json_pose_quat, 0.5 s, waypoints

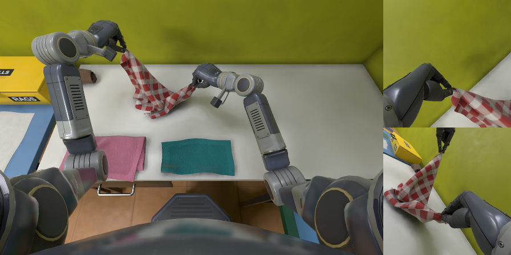R 574 -18 906, 32 34 -88, 60 65 47, 0, tips 16 44 124, 21 52 126, 5 48 125, -12 47 121, -28 49 110. L 621 236 1040, 44 -13 -89, -86 25 -45, 0, tips 14 -39 125, 16 -53 126, 6 -45 62, -10 -43 56, -22 -42 51. Base. Head 0 62. Camera 98 0 1439, 47 0 -88, 0 -100 0
{"right": {"position": [0.574, -0.018, 0.906], "rotation": [0.089, 0.352, 0.905, 0.224], "gripper": 0.000, "thumb": [0.016, 0.044, 0.124], "index": [0.021, 0.052, 0.126], "middle": [0.005, 0.048, 0.125], "ring": [-0.012, 0.047, 0.121], "little": [-0.028, 0.049, 0.110]}, "left": {"position": [0.621, 0.236, 1.040], "rotation": [0.139, -0.584, 0.777, -0.188], "gripper": 0.000, "thumb": [0.014, -0.039, 0.125], "index": [0.016, -0.053, 0.126], "middle": [0.006, -0.045, 0.062], "ring": [-0.010, -0.043, 0.056], "little": [-0.022, -0.042, 0.051]}, "base": [0.000, 0.000, 0.000], "head": [-0.001, 1.083]}

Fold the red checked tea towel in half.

{"right": {"position": [0.558, -0.039, 0.936], "rotation": [0.099, 0.418, 0.879, 0.208], "thumb": [0.018, 0.070, 0.112], "index": [0.019, 0.034, 0.119], "middle": [0.005, 0.042, 0.122]}, "left": {"position": [0.664, 0.246, 0.988], "rotation": [0.141, -0.587, 0.775, -0.187], "gripper": 0.001, "thumb": [0.017, -0.055, 0.120], "index": [0.020, -0.038, 0.120], "middle": [0.006, -0.044, 0.063], "little": [-0.021, -0.041, 0.051]}, "head": [-0.001, 1.081]}
